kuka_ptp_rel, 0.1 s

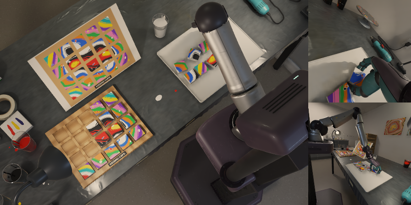R joints -3 59 -25 107 29 -11 17, 519 -206 24, 0 0 -100, 60 -80 0, 57, tips 14 11 125, 24 83 126, 6 83 125, -10 40 66, -22 39 60. Torso joints 709. Base. Camera -64 463 1448, 29 -17 -94, -51 -86 0

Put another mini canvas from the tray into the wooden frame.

GRIP(49.0)
SET_thumb({thumb_x 0.4, thumb_y 2.2, thumb_z 0.0})
SET_index({index_x 0.0, index_y -2.4, index_z 0.0})
SET_middle({middle_x 0.0, middle_y -2.4, middle_z 0.0})
